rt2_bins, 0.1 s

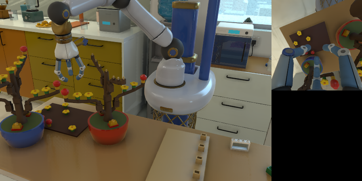R 446 -304 215, -15 -2 -99, 74 65 -13, 38, tips 0 -27 146, 24 14 146, -23 13 146. Base. Camera 1198 289 585, -84 -35 -42, -39 92 1

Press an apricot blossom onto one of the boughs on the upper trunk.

0 120 116 116 127 125 117 187 128 128 128 128 128 128 128 128 128 128 128 128
